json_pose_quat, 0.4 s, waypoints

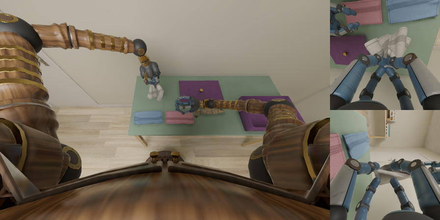R 567 -104 982, 0 100 -9, 71 6 70, 45, tips 0 -32 179, 32 0 179, 0 32 179, -32 0 179. L 678 76 1149, 6 -21 -98, -65 74 -20, 6, tips 0 15 175, 11 4 173, -2 -11 173, -13 -2 174. Base. Head 0 62. Camera 103 -1 1786, 46 0 -89, 0 -100 0
{"right": {"position": [0.567, -0.104, 0.982], "rotation": [0.260, -0.281, -0.682, -0.623], "gripper": 0.045, "thumb": [0.000, -0.032, 0.179], "index": [0.032, 0.000, 0.179], "middle": [0.000, 0.032, 0.179], "ring": [-0.032, 0.000, 0.179]}, "left": {"position": [0.678, 0.076, 1.149], "rotation": [0.011, 0.347, -0.931, 0.111], "gripper": 0.006, "thumb": [0.000, 0.015, 0.175], "index": [0.011, 0.004, 0.173], "middle": [-0.002, -0.011, 0.173], "ring": [-0.013, -0.002, 0.174]}, "base": [0.000, 0.000, 0.000], "head": [0.000, 1.083]}

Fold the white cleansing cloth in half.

{"right": {"index": [0.033, 0.000, 0.179]}, "left": {"position": [0.646, 0.075, 1.174], "rotation": [0.030, 0.356, -0.925, 0.129], "gripper": 0.000, "thumb": [0.000, 0.003, 0.168], "index": [-0.007, 0.000, 0.162], "middle": [0.000, 0.005, 0.162], "ring": [0.006, 0.000, 0.162]}, "head": [0.002, 1.083]}
